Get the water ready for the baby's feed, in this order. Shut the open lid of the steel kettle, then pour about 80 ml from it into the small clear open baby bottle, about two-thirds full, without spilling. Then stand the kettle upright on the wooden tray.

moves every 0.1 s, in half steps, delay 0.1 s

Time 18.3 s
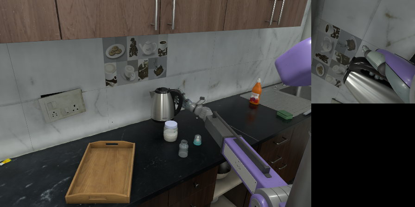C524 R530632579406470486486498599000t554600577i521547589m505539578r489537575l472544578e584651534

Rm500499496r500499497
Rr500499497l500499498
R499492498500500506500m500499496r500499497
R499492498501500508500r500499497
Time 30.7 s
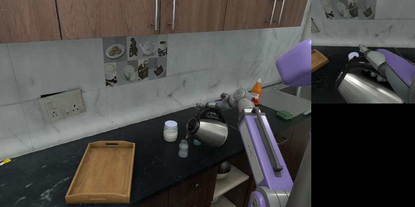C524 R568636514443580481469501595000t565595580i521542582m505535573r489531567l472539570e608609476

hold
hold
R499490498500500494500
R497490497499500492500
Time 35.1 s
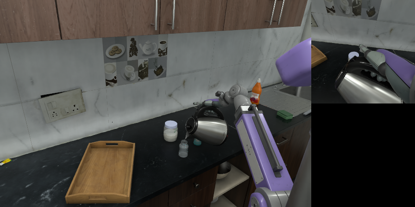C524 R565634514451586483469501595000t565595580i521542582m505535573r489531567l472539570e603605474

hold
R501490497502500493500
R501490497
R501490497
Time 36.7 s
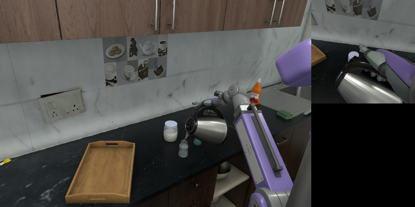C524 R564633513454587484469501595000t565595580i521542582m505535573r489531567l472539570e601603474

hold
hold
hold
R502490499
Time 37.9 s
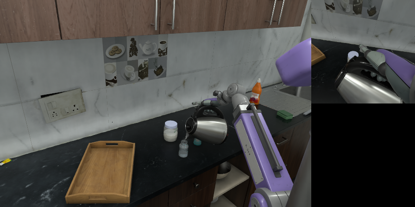C524 R563633513455588485470502595000t565595580i521542582m505535573r489531567l472539570e600603474

hold
hold
hold
hold
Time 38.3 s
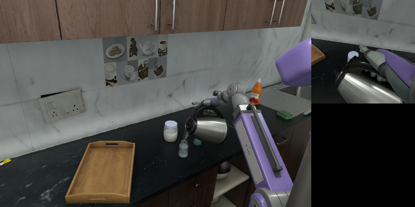C524 R563633513455588485470502595000t565595580i521542582m505535573r489531567l472539570e600603474

hold
R501492497501498496500
hold
hold
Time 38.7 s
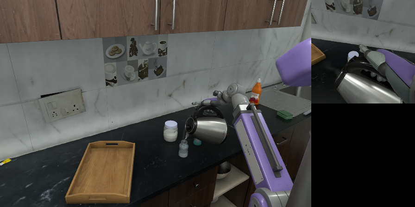C524 R563633513456588484469502595000t565595580i521542582m505535573r489531567l472539570e600603474

R502492499502500493500
R502490499
R501490497
hold
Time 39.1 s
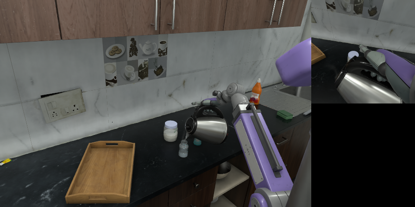C524 R563633513457589485469502595000t565595580i521542582m505535573r489531567l472539570e600602474

hold
R502492499
hold
hold
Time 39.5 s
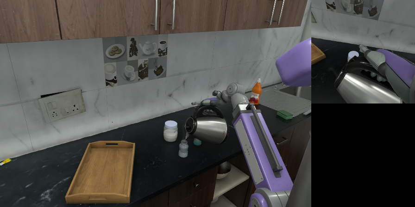C524 R563633513457589485469502595000t565595580i521542582m505535573r489531567l472539570e600602474

hold
hold
hold
hold
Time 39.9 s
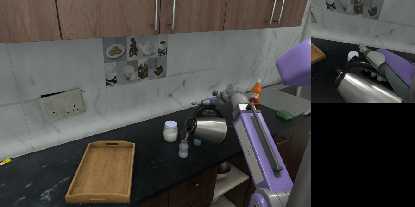C524 R563633513457589485469502595000t565595580i521542582m505535573r489531567l472539570e599602474

hold
hold
hold
hold
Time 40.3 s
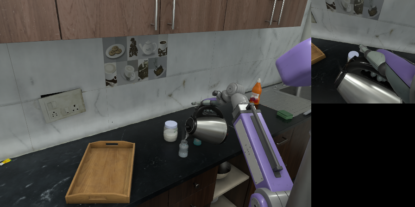C524 R563633513457589485469502595000t565595580i521542582m505535573r489531567l472539570e599602474

hold
hold
hold
hold
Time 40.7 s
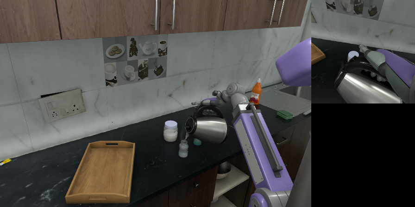C524 R563633513457589485469502595000t565595580i521542582m505535573r489531567l472539570e599602474

hold
hold
hold
hold
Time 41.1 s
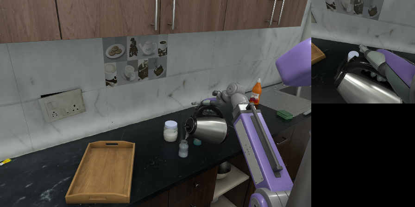C524 R563633513457589485469502595000t565595580i521542582m505535573r489531567l472539570e599602474

hold
hold
hold
R506494500500502500500
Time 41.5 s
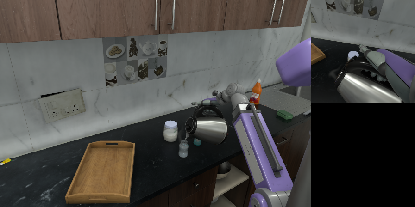C524 R563633513457589485469502595000t565595580i521542582m505535573r489531567l472539570e599602474

R513498502498502507500
R520504504495500512500
R523506505494500514500
R525506505495502516500
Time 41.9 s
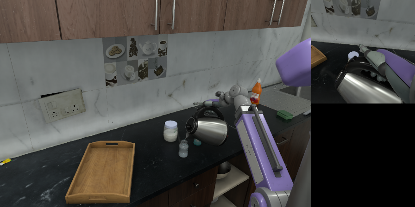C524 R565635514449584482470502595000t565595580i521542582m505535573r489531567l472539570e603605475

R526500504495502516500
R525494505494500514500
R518490505495500512500
R511490501498500507500m501500496
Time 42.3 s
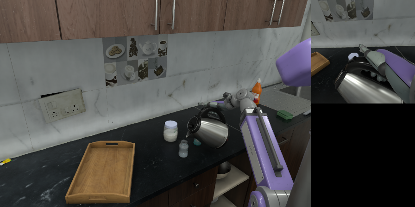C524 R569636515439577480470502595000t565595580i521542582m505535573r489531567l472539570e611610477

hold
hold
hold
R502492499
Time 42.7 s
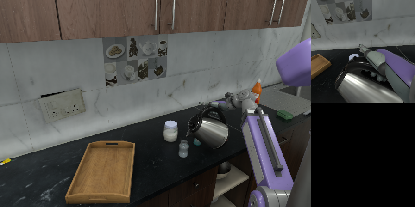C524 R570635515436574479470502595000t565595580i521542582m505535573r489531567l472539570e613611477

hold
R502492499499500498500
hold
hold
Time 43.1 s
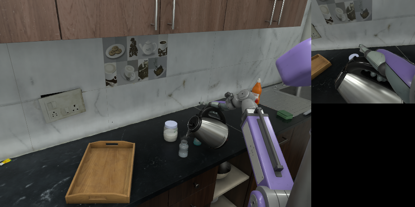C524 R570635515436574479470502595000t565595580i521542582m505535573r489531567l472539570e613611477

hold
hold
hold
hold
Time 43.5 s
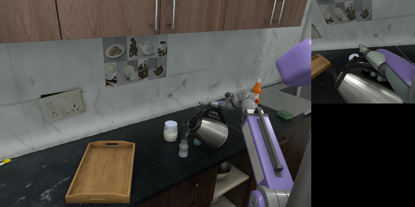C524 R570635515436573479470502595000t565595580i521542582m505535573r489531567l472539570e613611477

hold
R510476493499502503500
R517454486497504511500
R521434481495504518500
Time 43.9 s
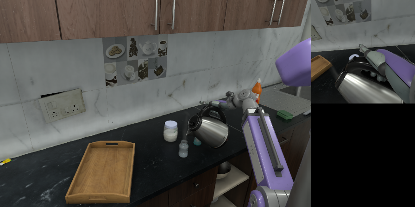C524 R570634515434572478471502596000t565595580i521542582m505535573r489531567l472539570e613610477

R519424479495504523500
R506422479494504527500
R490428480493502530500
R471436482491498530500m500500496
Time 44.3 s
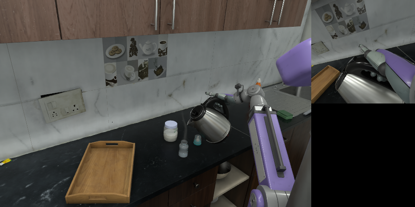C524 R572618510421557478474501597000t565595580i521542582m505535573r489531567l472538570e619605473

R457444484490494528500
R439452486490492528500
R423462489492492528500
R412476488493490525500r500500497
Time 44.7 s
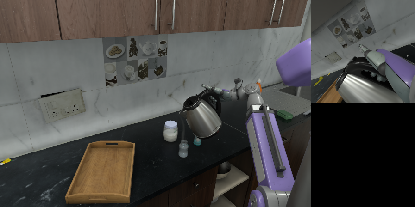C524 R561607507412538472470501595000t565595580i521542582m505535573r489531567l472538570e615603473

R408486487492490521500
R408496487493490517500
R407502485494492514500r500500496
R407508483493494513500
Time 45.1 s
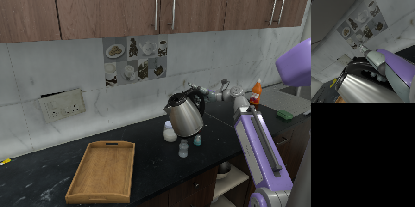C524 R541605504410524463462501593000t565595580i521542582m505534573r489530566l472538570e602607475

R406514481493494511500
R408516481495494510500
R410518480495494512500
R411520476493496513500
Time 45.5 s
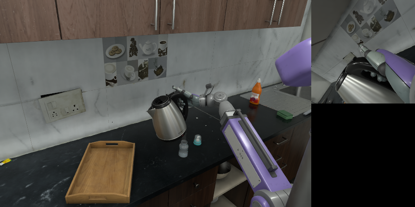C524 R523608501411516458458501591000t565595580i521542582m505534573r489530565l472538569e587613475

R410522474493496511500
R412524473493496511500
R414524473493498513500
R415526470493498511500
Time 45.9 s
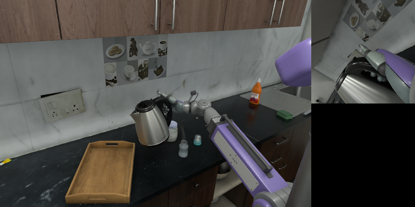C524 R501614495412506454454502589000t565595580i521542583m505534573r489530565l472538569e571620473

R416528468493498511500
R416530466493498511500m500500495
R418532465493498511500
R418534465493500511500
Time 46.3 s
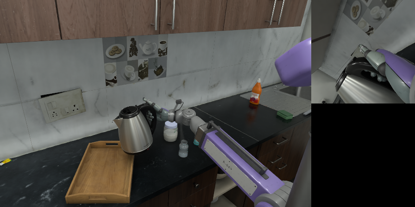C524 R483620488413498452452502587000t565595580i521542583m505534573r489530565l472538569e556629469

R420536465495500510500l500500498
R421540462495500510500i501499495
R423542463494500508500
R430542465494500506500
